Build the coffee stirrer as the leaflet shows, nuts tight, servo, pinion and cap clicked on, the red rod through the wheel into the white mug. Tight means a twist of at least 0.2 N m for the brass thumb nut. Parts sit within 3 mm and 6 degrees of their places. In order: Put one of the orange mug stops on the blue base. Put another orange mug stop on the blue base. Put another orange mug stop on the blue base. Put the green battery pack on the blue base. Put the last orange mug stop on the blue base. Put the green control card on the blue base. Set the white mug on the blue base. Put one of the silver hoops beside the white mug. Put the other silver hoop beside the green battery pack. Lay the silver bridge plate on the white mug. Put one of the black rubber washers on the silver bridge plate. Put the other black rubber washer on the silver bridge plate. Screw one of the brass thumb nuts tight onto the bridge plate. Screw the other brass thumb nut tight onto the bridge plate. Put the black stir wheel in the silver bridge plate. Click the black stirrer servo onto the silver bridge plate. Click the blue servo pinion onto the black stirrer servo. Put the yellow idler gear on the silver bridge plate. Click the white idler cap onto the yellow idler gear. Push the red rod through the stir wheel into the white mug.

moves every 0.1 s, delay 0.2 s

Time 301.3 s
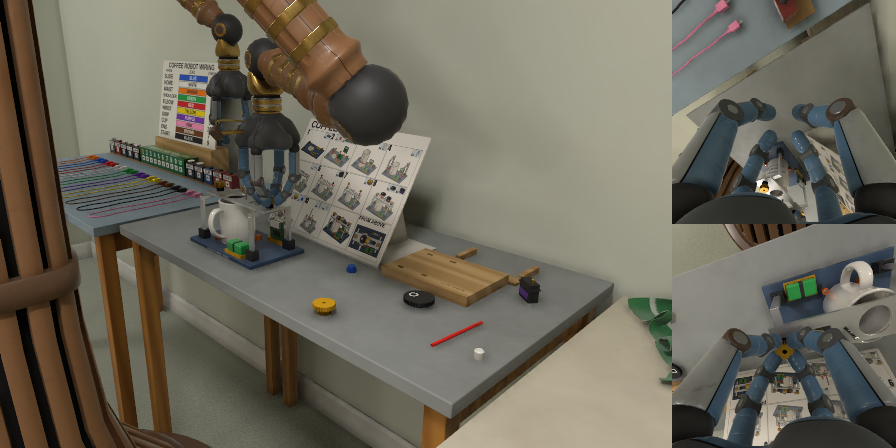C518 R467581535500600500530500596017t500482678i519499678m502519678r483501678e514523442 L429565637500600500549499587036t500528679i528500679m500473679r472500678e348429649

R500499499500504500500
R500499499500504500500t501523485i468508478m490467477r532491478
R500500499500504500500
R500500499500504500500
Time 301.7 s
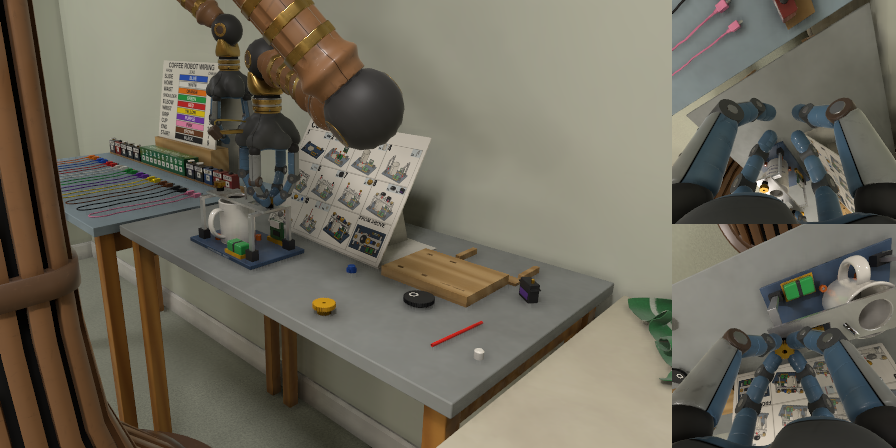C518 R467580535499600501535500594017t500482678i519499678m502519678r483501678e513524441 L429565637500600500549500587036t500528679i528500679m500473679r472500678e348429649

R500499499500506500500
R500499499500508500500
R500500499500507499500
R499500499500505499500e500500501
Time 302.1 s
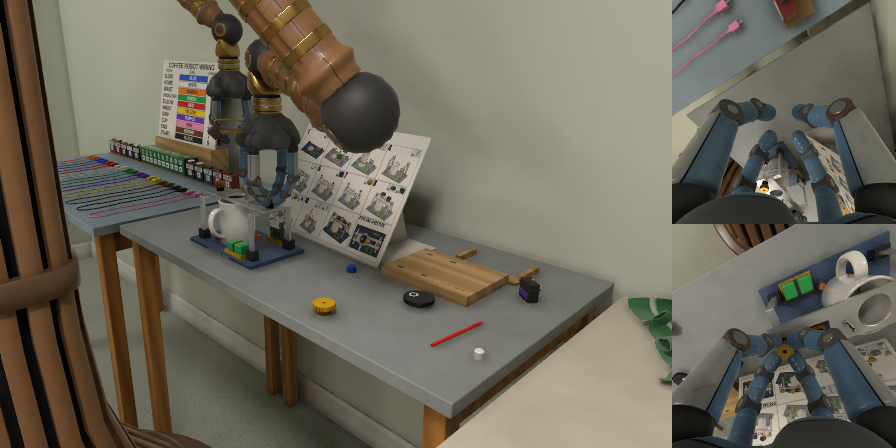C518 R467580535499600500541500591017t500482678i519499678m501519679r483501678e511525441 L429565637500600500549499587036t500528679i528500679m500473679r472500678e348429649

R499499499501504500500
R500499499501504500500
R500499499500504500500e502500501
R500499499500499500500t501523485i469509478r532490478e501499501
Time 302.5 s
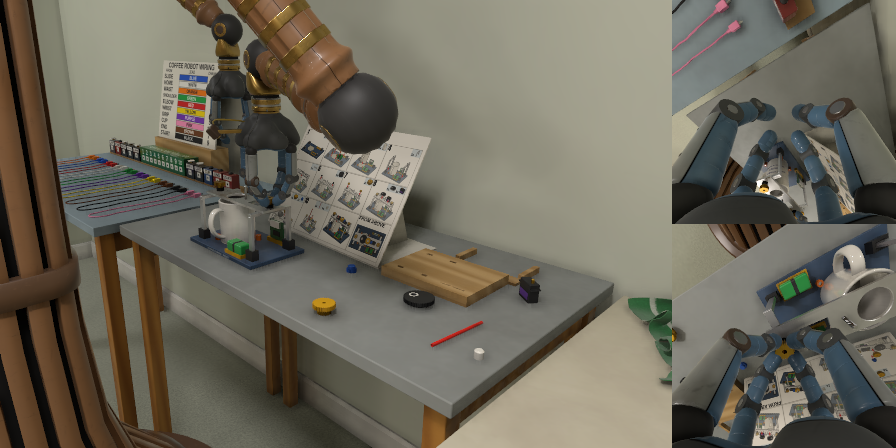C518 R467581535500600501546499589017t500482678i519499678m501519679r483501678e511525441 L429565637500600500549500587036t500528679i528500679m500473679r472500678e348428649

hold
hold
hold
hold
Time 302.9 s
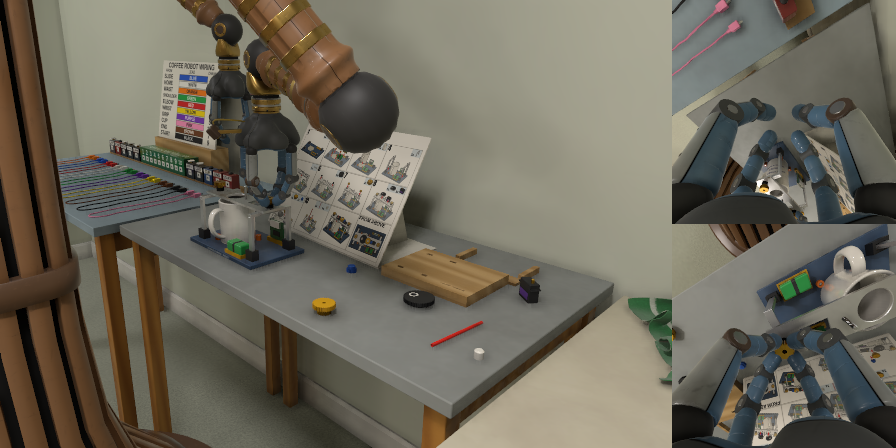C518 R467580535500600501544499590017t500482678i519500678m501519679r482500678e511525441 L429565637500600500549500587036t500528679i528500679m500473679r472500678e348428649

Rt501514492i480504489m496479488r520496488 L503499502500492500500t500499500
Rt500503498i496501498m499496498r504499498 L506498505500483500500t500495498i494500498m500506498r506500498
Rt500499500i501500500m500501500r499500500 L509498508500476500500t500498500i498500500m500502500r501500500
Rt500499500m499501500r499499500 L511497510500470500500t500496499i495500498m500505498r505500498e507506501
Rt500499499i501501499m499502499r498499499 L512497511500467500500t500492496i488500494m500512494r511500494e510504500
